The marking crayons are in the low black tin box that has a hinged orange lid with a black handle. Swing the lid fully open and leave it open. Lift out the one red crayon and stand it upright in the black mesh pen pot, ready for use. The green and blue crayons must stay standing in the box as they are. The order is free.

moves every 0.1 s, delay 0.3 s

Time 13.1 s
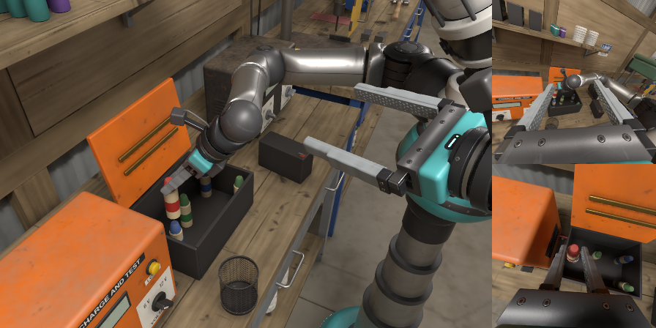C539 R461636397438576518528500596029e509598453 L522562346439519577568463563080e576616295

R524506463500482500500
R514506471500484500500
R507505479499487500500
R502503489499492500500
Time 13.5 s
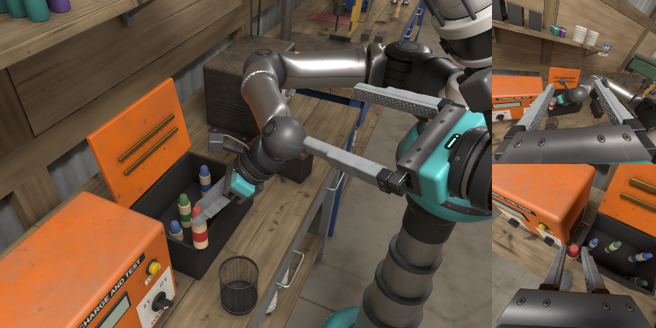C539 R476638379435576502503500600029e508598445 L522562346439519577568463563080e576616295

R500501496
hold
hold
hold
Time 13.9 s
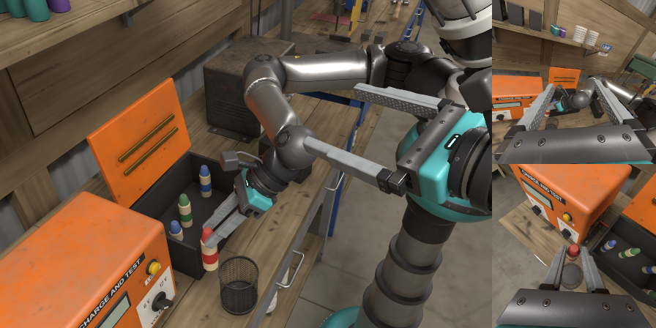C539 R480641369436576490484500599029e509599443 L522562346439519577568463563080e576616295

R507501502
R515504504
R524510506
R527517507
R520527505
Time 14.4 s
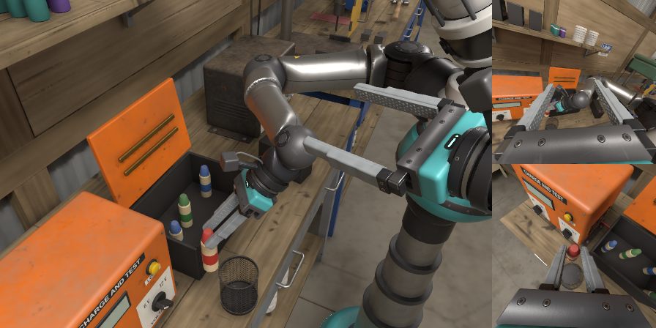C539 R481641369436576489484500599029e509599443 L522562346439519577568463563080e576616295

R510535503
R504540501e503518500
R502538500
R501532500500500499500
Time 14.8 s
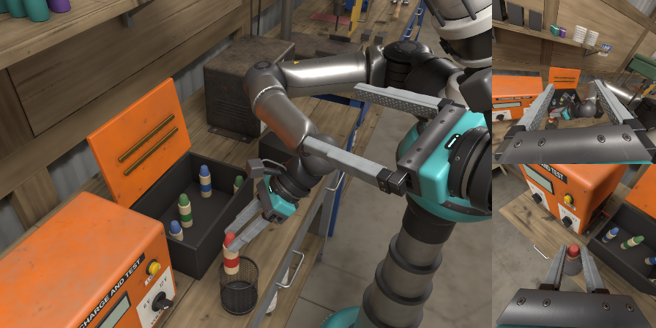C539 R490648372435575489484500599029e509604443 L522562346439519577568463563080e576616295

R500526500
R500520500
R501515500
R500508500
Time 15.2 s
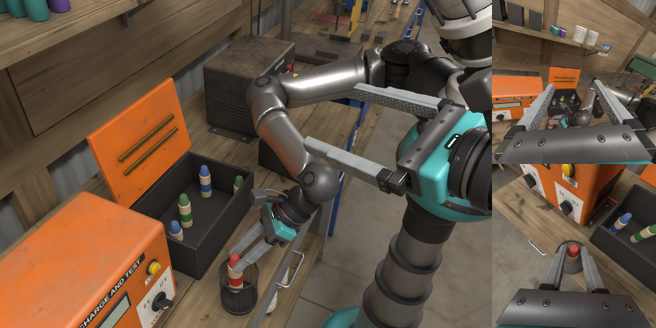C539 R491664372436576490484500599029e510611443 L522562346439519577568463563080e576616295

R500503500
hold
hold
hold
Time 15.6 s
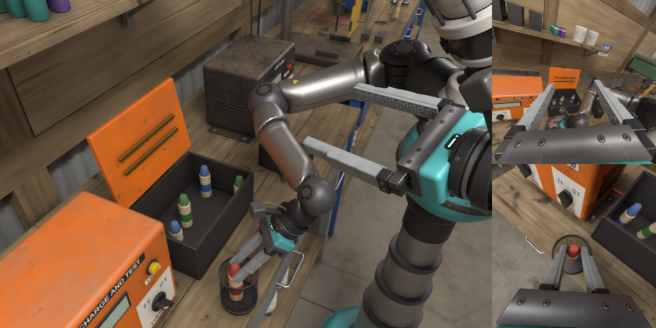C539 R491670372436576490484500599029e511615443 L522562346439519577568463563080e576616295

R500501498
R500503497
R500505498
R500506499
R500506500
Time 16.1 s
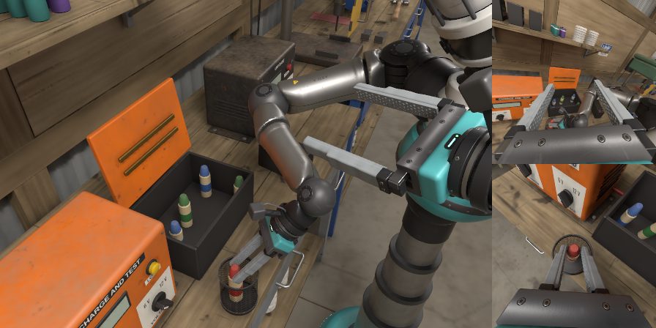C539 R491671371436576489484500599029e511615443 L522562346439519577568463563080e576616295

R500500500
hold
hold
hold
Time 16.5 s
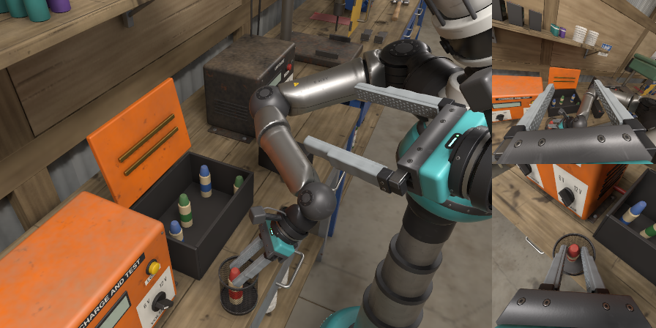C539 R491672371436576490484500599029e512616442 L523562346439519577568463563080e576616295

hold
hold
R500500500500500500510
R500500500500500500505
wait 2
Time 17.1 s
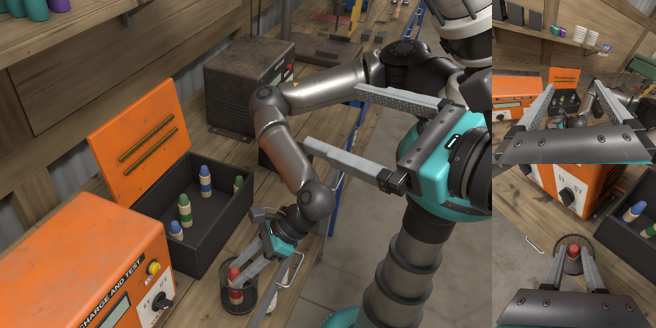C539 R491672371436576489484500599029e512616442 L522562346439519577568463563080e576616295

hold
R501494500
R502486501
R502476501
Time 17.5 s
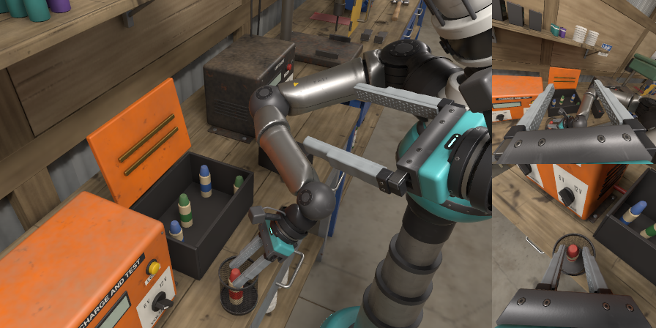C539 R491672371436576489484500599034e512616442 L522562346439519577568463563080e576616295

R501468500
R500461500
R499456500
R498455500e496473497
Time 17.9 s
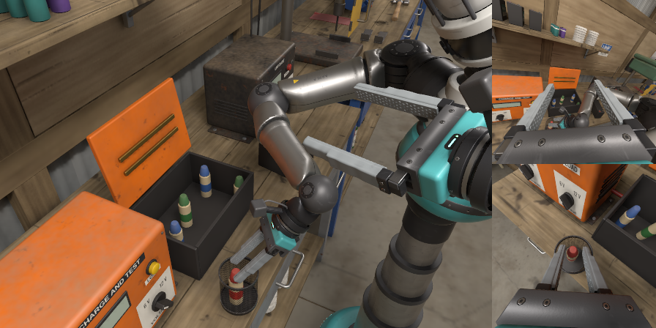C539 R492667371436576489484500599034e511614442 L522562346439519577568463563080e576616295

R499457499e496466497
R499465499e497467499
R499476500
R499487500
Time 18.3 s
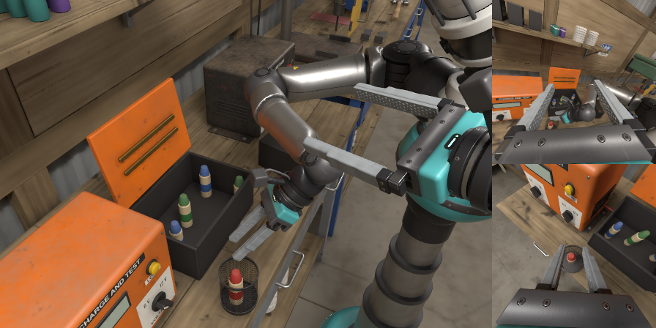C539 R492649371436576489484500599034e509604442 L522562346439519577568463563080e576616295

R499495500500500501500
hold
hold
hold
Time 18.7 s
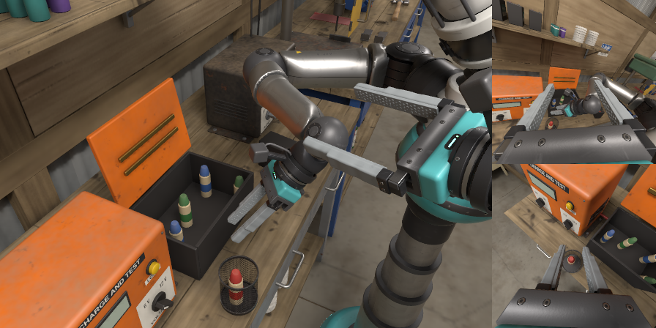C539 R492637371436576489484500599034e508595442 L522562346439519577568463563080e576616295

hold
hold
hold
hold
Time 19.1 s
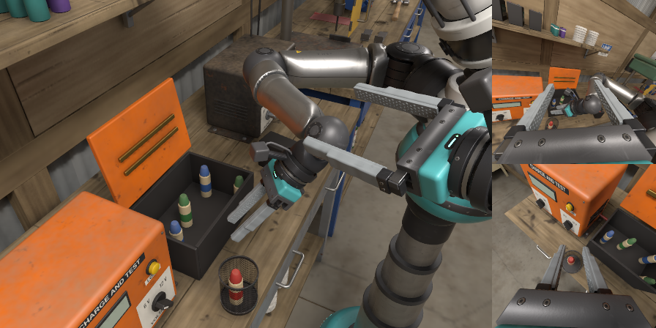C539 R492637371436576489484500599034e508595442 L522562346439519577568463563080e576616295

hold
hold
hold
hold
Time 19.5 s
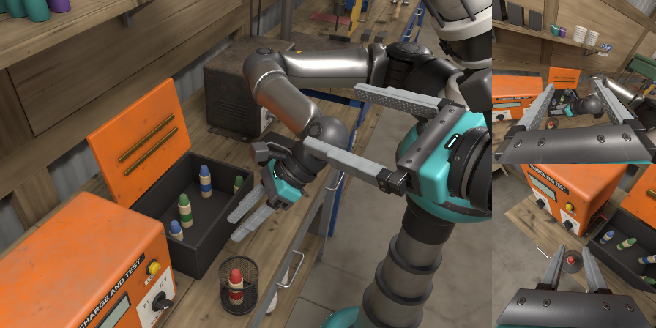C539 R492637371436576489484500599034e508595442 L522562346439519577568463563080e576616295

hold
hold
hold
hold
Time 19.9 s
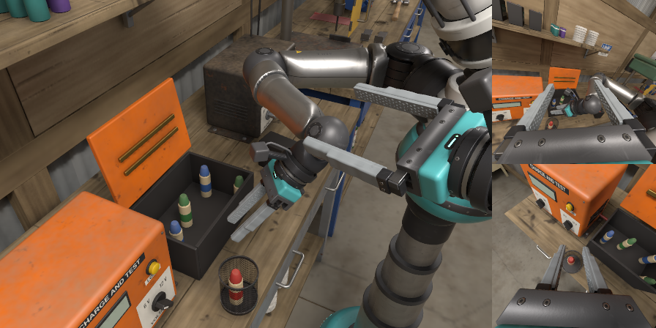C539 R492637371436576489484500599034e508595442 L522562346439519577568463563080e576616295

done
